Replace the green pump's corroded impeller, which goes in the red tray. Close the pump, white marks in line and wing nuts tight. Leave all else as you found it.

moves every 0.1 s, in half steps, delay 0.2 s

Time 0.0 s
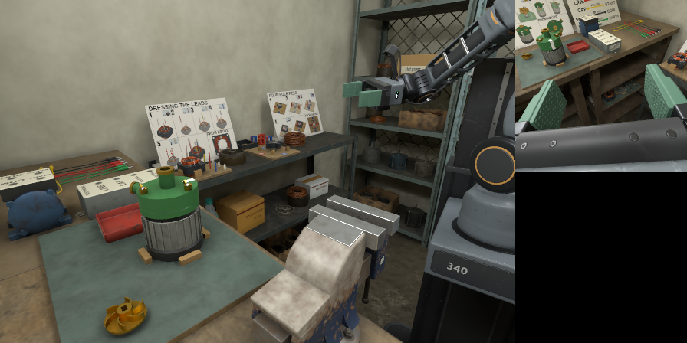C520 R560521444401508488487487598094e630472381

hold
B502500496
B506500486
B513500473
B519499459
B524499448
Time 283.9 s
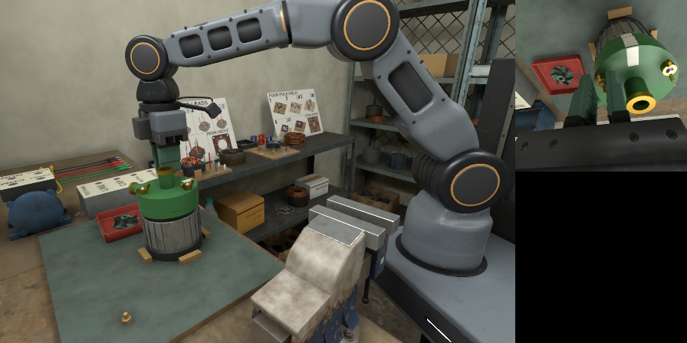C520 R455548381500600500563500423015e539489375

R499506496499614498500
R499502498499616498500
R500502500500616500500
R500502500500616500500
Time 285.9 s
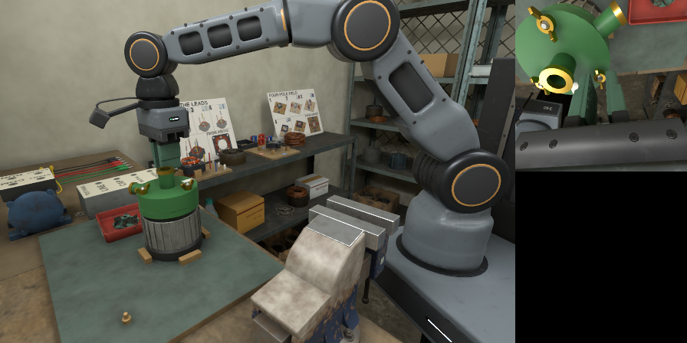C520 R455547381500600501424500565015e539489375

R502500496500384500500
R499502498500384500500
R499502498500384500500
R501502497501384502500
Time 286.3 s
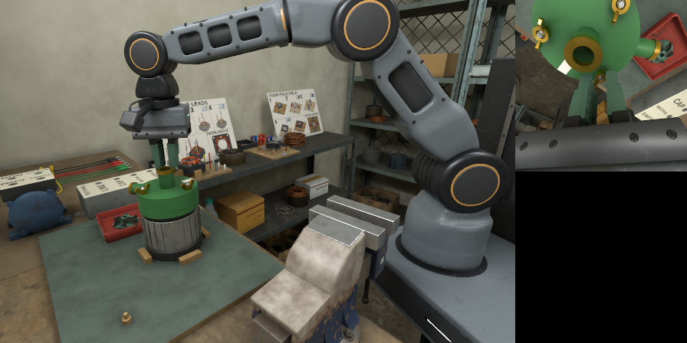C520 R455547381500600500402500482015e539489375

R501502497501384502500
R501500497500384500500
R499500498500384500500
R499502498500384500500
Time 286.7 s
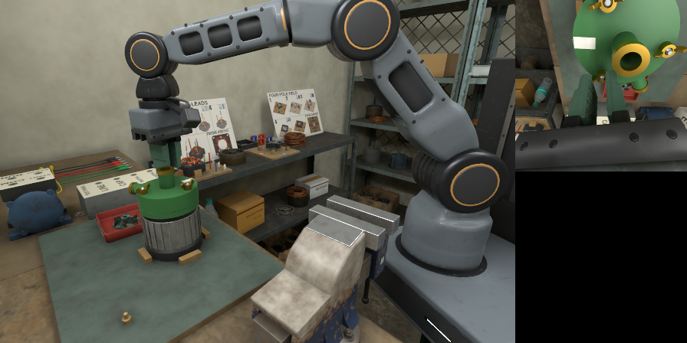C520 R455547381500600500453500412015e540489375

R501508497502384499500
R501512497503402501500
R501512497500484500500
R501508497500568500500
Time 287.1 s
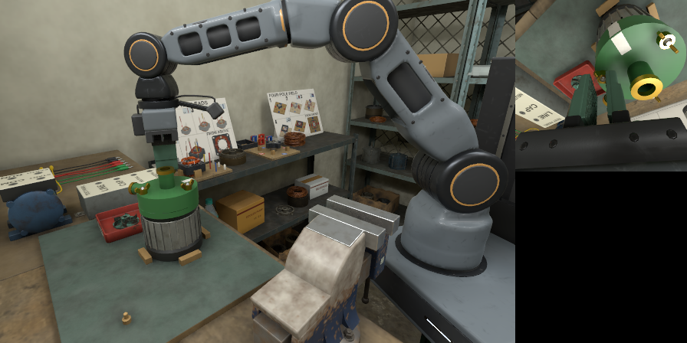C520 R455548381501600500538500408015e539489375

R501506497500608500500
R499502498500618500500
R500502500500616500500
R498502501500616500500
